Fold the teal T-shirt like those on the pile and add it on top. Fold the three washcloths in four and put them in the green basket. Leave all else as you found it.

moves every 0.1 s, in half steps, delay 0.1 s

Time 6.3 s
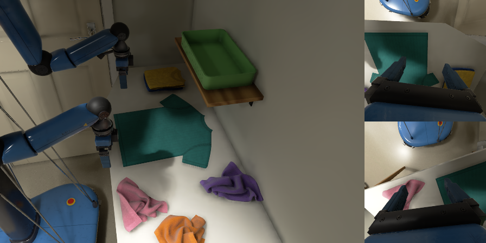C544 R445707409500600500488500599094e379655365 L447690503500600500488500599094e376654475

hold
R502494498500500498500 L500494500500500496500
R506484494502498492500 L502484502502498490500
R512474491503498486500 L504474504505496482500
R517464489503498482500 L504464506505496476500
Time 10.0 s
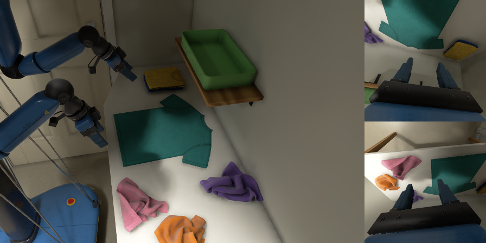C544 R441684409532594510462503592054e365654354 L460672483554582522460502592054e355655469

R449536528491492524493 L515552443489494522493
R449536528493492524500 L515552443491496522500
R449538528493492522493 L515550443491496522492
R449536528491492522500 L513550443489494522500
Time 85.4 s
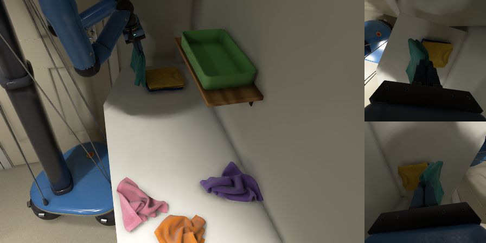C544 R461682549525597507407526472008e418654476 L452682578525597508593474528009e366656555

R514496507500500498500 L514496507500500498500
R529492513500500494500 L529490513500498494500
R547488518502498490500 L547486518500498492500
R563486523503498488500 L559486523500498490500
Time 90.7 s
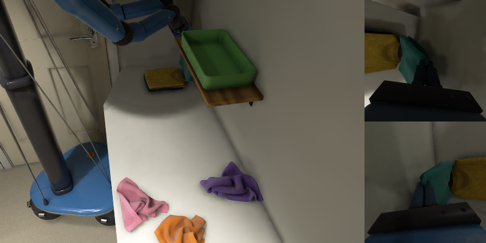C544 R527687571552585508419552473008e447634504 L518687600551586508581449528009e411640570

R469520489 L469520489502500500500
R459508484 L459506486
R453502484502500500500 L453502484502500500500
R453502486 L453502484502498500500
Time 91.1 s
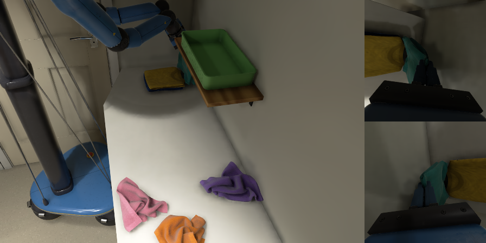C544 R520691569551585510419552473008e440641498 L511691598551586509582449527009e403645567

R455504486 L455502486502498498500
R457504486502500498500 L457504488
R457504486 L457504488502500500500
R457504486 L457502486502500498500
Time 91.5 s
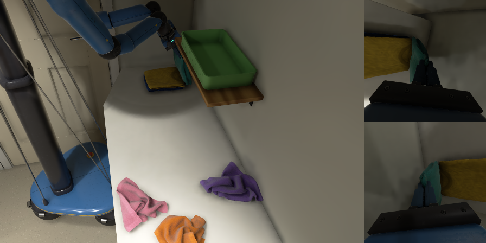C544 R509692566551585511419553474008e433646492 L500692594551585511581448526009e393650564

R457504486502498498500 L457504486
R457508486 L457508488502498498500
R461514486504500496500 L459514488504498496500
R465520488504500492500 L465520488504500494500
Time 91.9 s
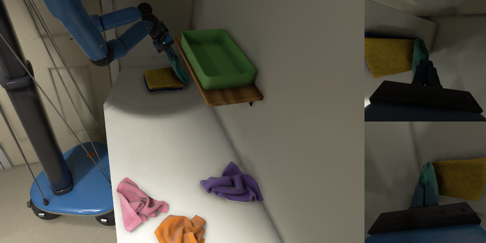C544 R500694563552584513420554474008e427650486 L491693592552584513580446526009e383653560

R472520491504500494500 L474520491504500494500
R482514495502498496500 L482516495502498494500
R490508498 L490508498
hold
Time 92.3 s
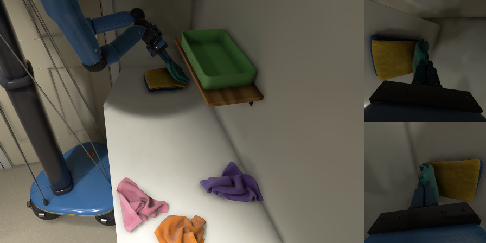C544 R494697561555582515422557475008e423652482 L485697590556582515578443525009e376655558

hold
hold
hold
hold
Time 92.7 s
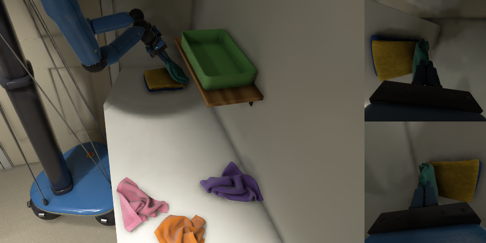C544 R494698561555582515422557475008e423652482 L485697590555582515578443525009e376655558

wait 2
R498500500 L498500500
R492504498502500498500 L492506498502500498500
R484512495502500496500 L484512495
R476518493504500494500 L474518491504500494500
R468522491504500494500 L468522491504500492500
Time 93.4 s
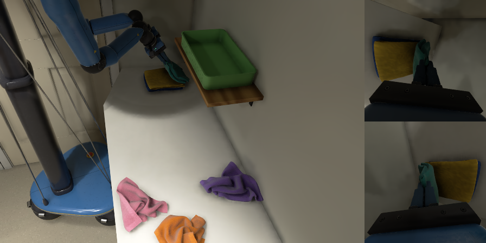C544 R492700560557581516423559476008e421653479 L483699589556581516577441524009e372655557

R466526490504500494500 L467526488504500492500
R466528490504500492500 L466528490504498494500
R470532491502500492500 L470532491504498494500
R474534493502500492500 L474534493502500492500
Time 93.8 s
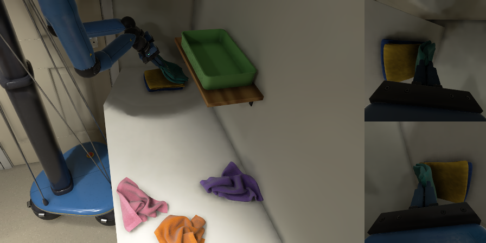C544 R484707558561577519427564478008e417654474 L475707587561577519574436522009e363656554

R474536493502500492500 L474536493502500492500
R474536493502500494500 L476536493502500492500
R478536493502500494500 L476538493502500492500
R478538493502500492500 L478538493502500492500
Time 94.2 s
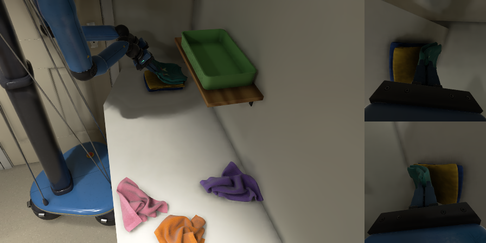C544 R479714557565574520429568479008e415655471 L470714585564574520571433521009e356656552

R480540493502500490500 L480538495502500490500
R482540495502500490500 L482538495502500490500
R484540495504500490500 L482540495502500490500
R486538497504500490500 L486538495502500490500
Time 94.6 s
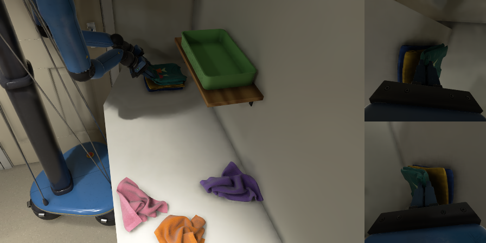C544 R475724555570568522435574481008e414655471 L466724584570568522565427519009e353655551

R488530497502500492500 L488532497502500492500
R492520498 L490522498502500494500
R496512498500498498500 L494512498
R498508498 L498508500500500500500
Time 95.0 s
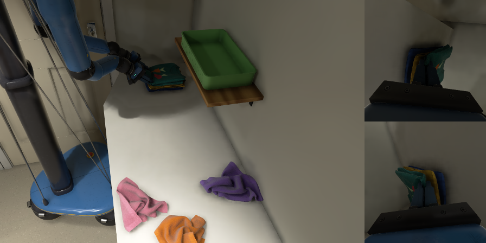C544 R473728555573564523438577482008e414655472 L464728583574564523561423518009e352655551

R500506498500500500500
L498506500
hold
hold
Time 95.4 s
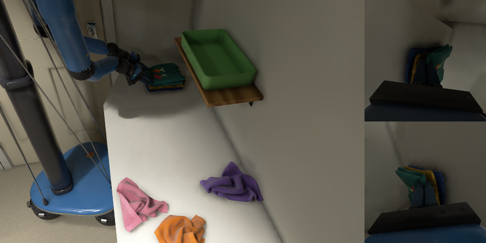C544 R473729555574563523439577482008e414655472 L464728583574563523561423518009e352655551

R500502498500500502505 L498504500500500502510
R502498498498500502500 L500500502498500504503
R502492498498500502524 L500496502498500504523
R498486496498500502500 L496488500498498504500
R488482493498500502500 L488482495
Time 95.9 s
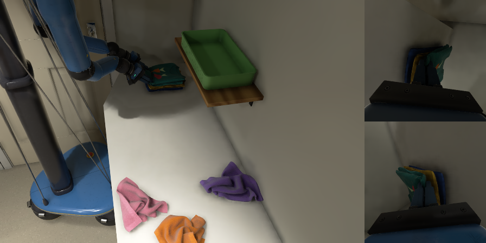C544 R473727555573564523439577481014e413655471 L464727583573564522562423519016e351655551

R474482491 L476482491500500502500
R463488488500500502500 L463488488500500502500
R459492486500500504500 L459492486500500502500
R461488488498500504503 L461490486498500504500
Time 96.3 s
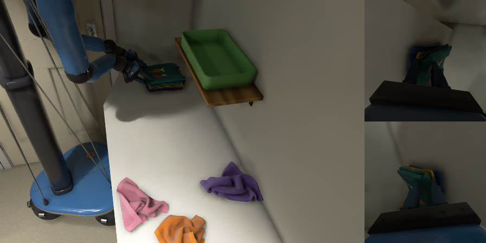C544 R467724552572566522437575481032e412656466 L458724581572566522563425519032e343654549

R465482488496500510500 L465480488498500510500
R470474493495500516500 L470472493495500514504
R472470493495500516500 L472470493495500516500
R474466493495500516504 L474468491495500518507
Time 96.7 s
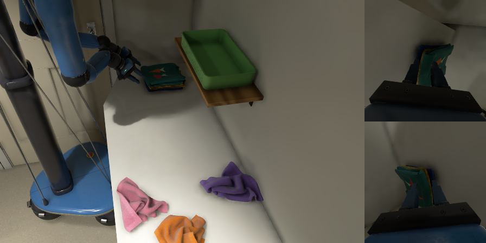C544 R459719550566572520431569478035e411656461 L450720579566572521569431521032e337652547

R474466491495500518500 L474466491495500518500
R474468491495502518500 L474468493495500516508
R480474493495502514500 L478474493495500514500
R486480497496500508500 L486480495496500510500
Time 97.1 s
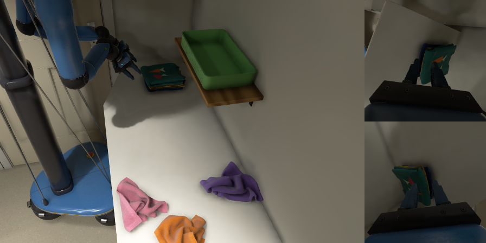C544 R453712548556581517423559477039e410656459 L444712577557580518577441524033e335652547

R492490498498500504500 L494490498498500506500
R498498500
hold
L500500500
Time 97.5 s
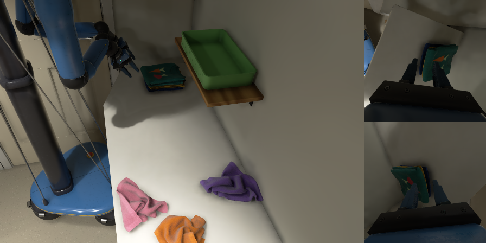C544 R452710548554583516421556476039e410656459 L443711577553583517579444525040e335652547

hold
hold
R503500488498494502500 L500502490500504504500
R507500474494486506500 L501504478500508508497
R512500459490480510500 L502504466501512512500
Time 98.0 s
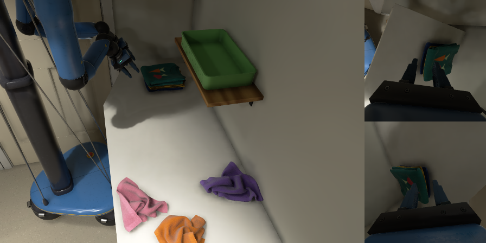C544 R453711545552584517421554470039e410656456 L443711574552584515581446522040e335652548

R515500447489474512500 L500506458501516516500
R515500443487472511500 L500508454499518516500
R515500443487472511500 L500508452499518516500
R515500443487470511500 L498508454499518518500
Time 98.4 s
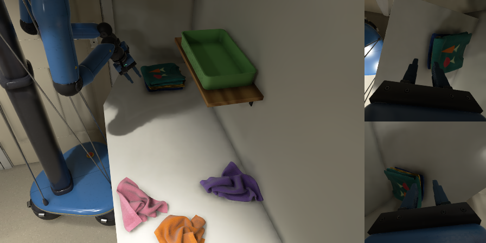C544 R456711531538591519426542447039e406655447 L443713563541591509590458509037e339653552

R515500443485470511500 L500506456499518518500
R515500443485472511500 L500506454499516518500
R515500441487472511500 L500506454499516518497
R515500441487472513500 L498506454499518518500
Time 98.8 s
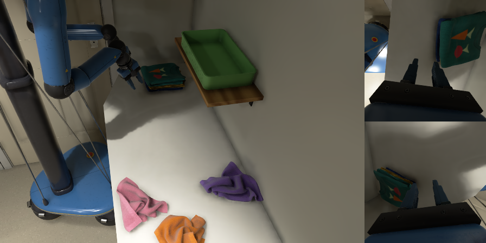C544 R459711520527595517435531430039e401654442 L443714554530595505595470499037e345654555

R515500441485470513500 L500506454499518518500
R517498441485470511500 L500506454499518518500
R517498441485472511497 L498506456499518516494
R515500441485472511500 L498506456501518516500
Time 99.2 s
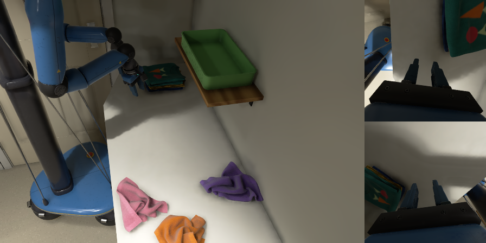C544 R463710507514598512450517415039e397654445 L443716544518598501597482485031e353656555

R515498441487470511500 L500506456501516518500
R515498441487470511500 L500506456499516518500
R517498443485472511500 L500506458499516516500
R512498453488478509500 L500504466499514514500
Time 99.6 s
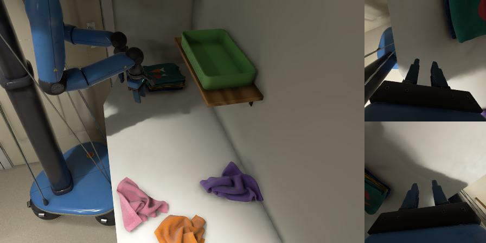C544 R466710494503600504470505405036e397655449 L443717534505600501596495473031e362656554

R508500466492484506500 L499502476500510510500
R505500482 L499500488
R500498494498498502500
R500498500 L498500500
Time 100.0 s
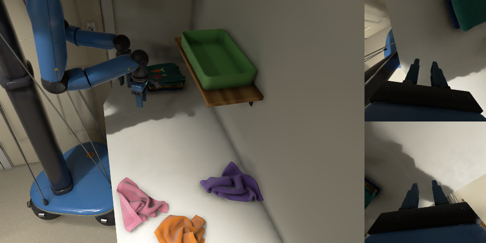C544 R467710489500600500477500403036e397655450 L443717531501600500595500469031e365656553

R500500502
hold
hold
B500499500
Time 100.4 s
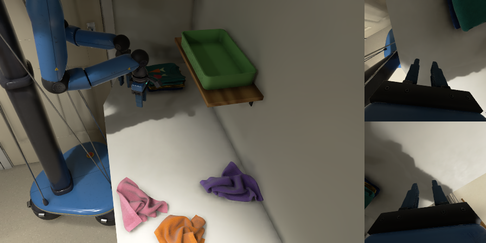C544 R467710489500600500477500403036e397655450 L443718531501600500595499469031e365656553

B499495499
B497490498
B496485497
B495480495
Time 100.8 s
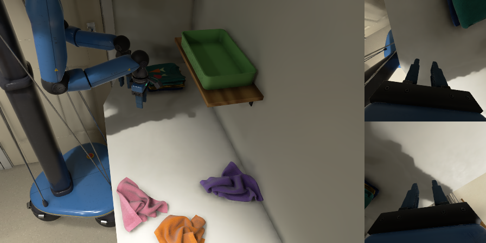C544 R468710484500600500476500403036e398655446 L444718526501600500595499468031e366656549

B494476494
B493471493
B492467492
B491464491
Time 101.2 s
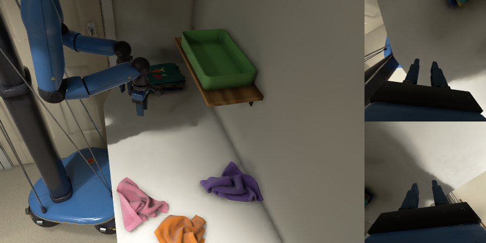C544 R470710470500600500474500403036e400655433 L447718513501600500594499466031e370656536

B490461490
B489458489
B489455489
B488453488
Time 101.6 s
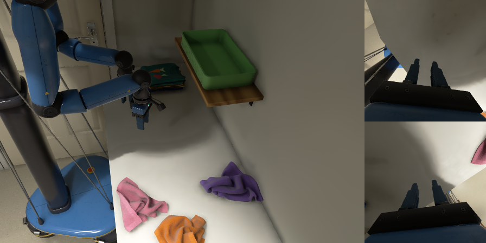C544 R473710448500600500471500404036e402655413 L451718491501600500593499463031e376656517

B488452488
B488451487
B488451488
B487451488
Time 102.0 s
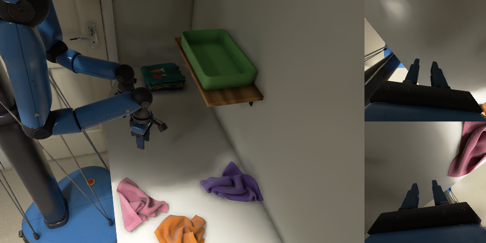C544 R476710421500600500467500406036e403655390 L456718466501600500591499459031e381656495

B487452488
B488452487
B489454488
B489456489
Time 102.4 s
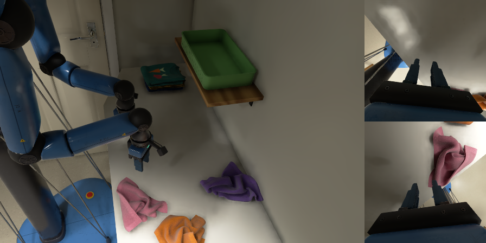C544 R478710396500600500463500407036e404655367 L459717441501600500590499456031e386656473

B489459490
B490462491
B492465491
B493469492
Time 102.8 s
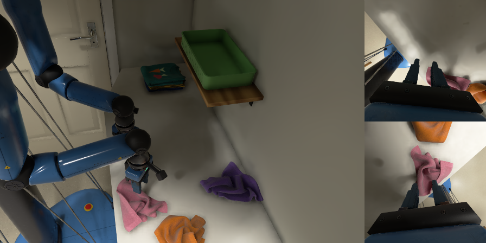C544 R479710375500600500461500408036e403655349 L461718421501600500588499453031e389656455

B493473493
B494478494
B496482495
B497487497
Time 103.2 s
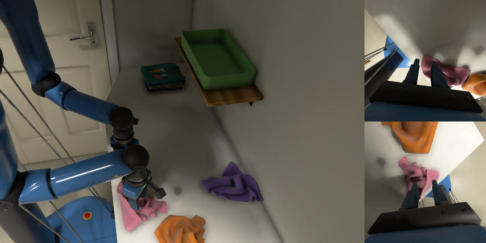C544 R479710362500600500459500409036e403655338 L462718408501600500588500452031e390656444

B498492499
hold
hold
hold
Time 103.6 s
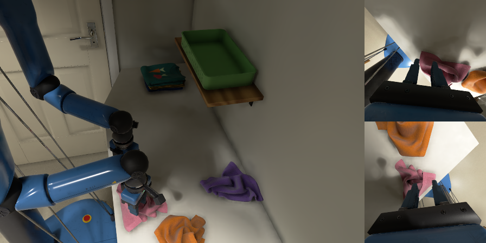C544 R479710360500600500459500409036e403655336 L462718406501600500587499451031e391656442

hold
hold
hold
R504502500500506500500 L500502498500492500500
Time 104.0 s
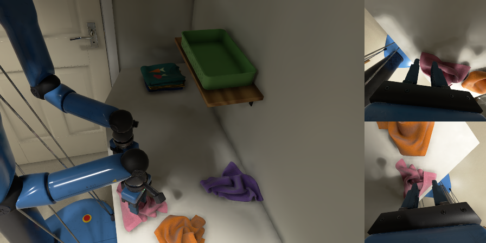C544 R479710360500600500459500409036e403655336 L462718407501600500587499451031e391656442

R508504506500514500500 L500504498500484500500
R512506511500520500500 L500506498500474500500
R515508513500526500500 L500506498500468500500
R517510513500528500500 L498508498500466500500
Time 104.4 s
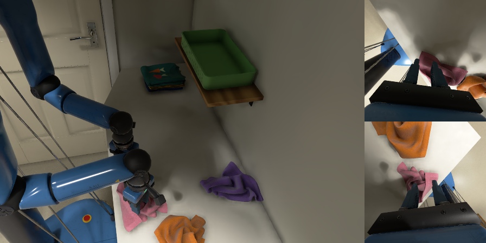C544 R481711362500600500446500416036e406655336 L462719406501600500595500469031e391656442

R518510511500528500497 L498508496500464500500
R516510511500528500497 L498508496500464500500
R515508513500528500500 L500508496500464500500
R515508513500528500500 L500508498500464500500
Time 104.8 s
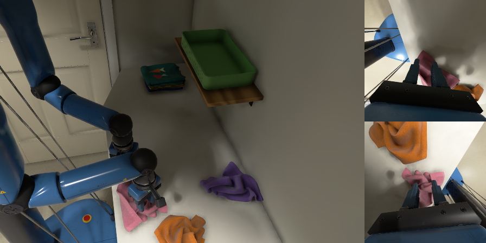C544 R485714365499600500429500430033e410656338 L462721405501600501600500496031e391656442

R517508513500528500500 L498508498500464500500
R517508513500528500500 L498508498498466500500
R516510511500528500500 L500508496498466500500
R518510511500528498500 L498508496500464500500
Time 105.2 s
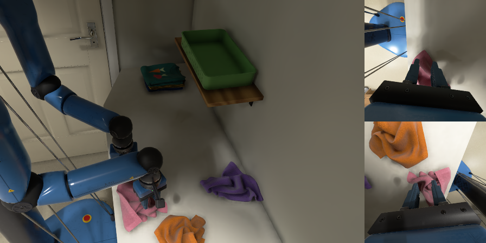C544 R489716368499600500415500447033e414656339 L462723405500600500597500523031e391656442

R517510513500528500500 L498506496500464500500
R515508513500528500500 L500508498500464500500
R515508513500528500497 L500508498500466500500
R516510511500528500500 L498508498500466500500
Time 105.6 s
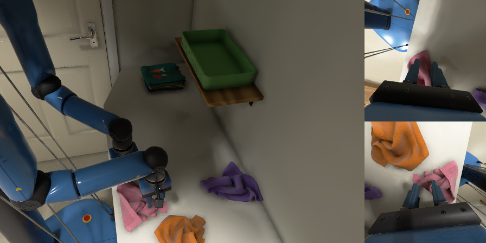C544 R492718370500600500406500467033e418656341 L462725404500600500587500549031e392656442

R518510511500528500500 L498508496500464500500
R515516513500530500500 L500510496500464500500
R515524513500530500500 L500516496500466500500
R515536513500530500500 L498524496500466500500
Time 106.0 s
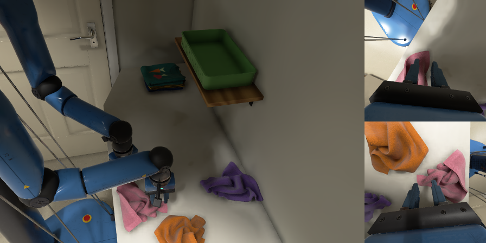C544 R496722373499600500401499489033e423656343 L462727403500600501571499571031e392656441

R515548513500530498500 L498532496500466500500
R512556509500522498500 L498538496498474500500
R506558504500514500500 L498540498498486500500
R502548502 L500536500500494500500
